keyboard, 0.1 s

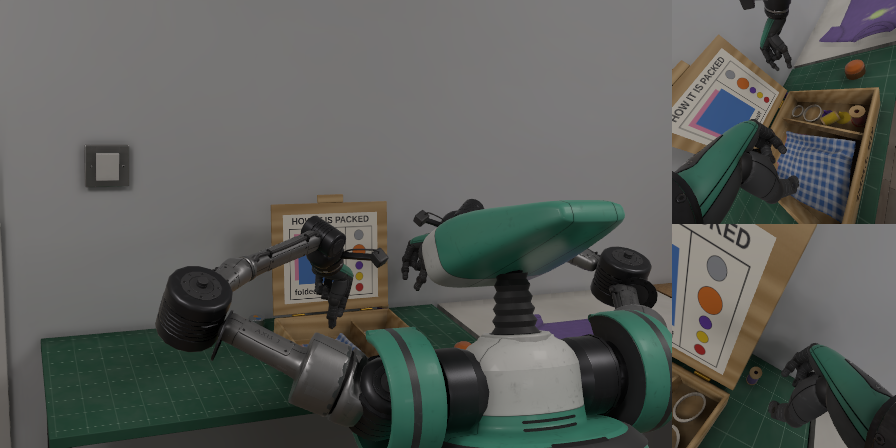R 220 608 1669, -19 98 -2, -40 -6 91, 25, tips 15 19 125, 15 75 125, 6 44 74, -10 40 66, -21 39 59. L 46 600 1406, -3 100 3, -27 2 -96, 22, tips 15 -21 124, 15 -73 125, 6 -43 73, -10 -40 63, -21 -39 59. Base. Camera 1502, 2 28 96, 100 -8 0

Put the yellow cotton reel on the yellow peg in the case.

R> a11 f6 w5 q1 x1 L> a16 r3 s4 l1 ring 0 0 1
